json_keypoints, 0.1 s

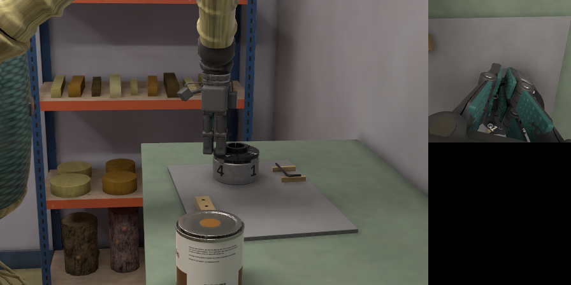R 598 61 96, 0 -1 -100, 31 95 -1, 8. Base. Camera 300 -1291 517, 21 94 -29, 98 -21 2
{"arm": {"points": [598.3, 61.9, 215.6, 593.5, 47.8, 95.7, 602.4, 74.8, 95.6]}, "base": [0.0, 0.0, 0.000]}

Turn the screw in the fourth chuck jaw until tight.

{"arm": {"points": [597.0, 60.0, 215.4, 594.1, 43.0, 95.5, 601.4, 75.4, 95.4]}, "base": [-0.1, 0.0, 0.000]}
